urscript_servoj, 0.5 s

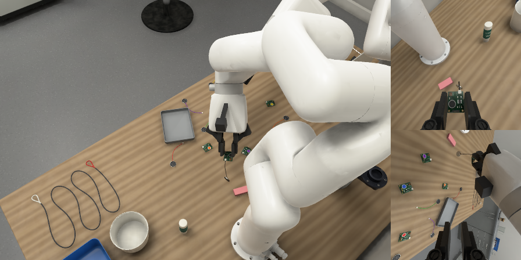R joints -61 55 92 151 -38 9 -125, 366 23 995, 0 80 -60, 0 60 80, 16. L joints -50 -17 83 138 4 86 142, 259 224 936, -49 48 -73, 83 51 -22, 24. Camera 17 617 1696, 38 -41 -83, -72 -69 1
servoj([-1.0724, 0.9560, 1.5990, 2.6288, -0.6601, 0.1573, -2.1815]) # right
rq_move(210) # right
servoj([-0.8692, -0.2920, 1.4538, 2.4138, 0.0749, 1.5049, 2.4716]) # left
rq_move(187) # left

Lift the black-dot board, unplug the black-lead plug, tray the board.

servoj([-0.8578, 0.7405, 1.5502, 2.6665, -0.6263, -0.0928, -2.0315]) # right
servoj([-1.3873, -0.2630, 1.7392, 2.2933, 0.2266, 1.6359, 2.4834]) # left
rq_move(255) # left
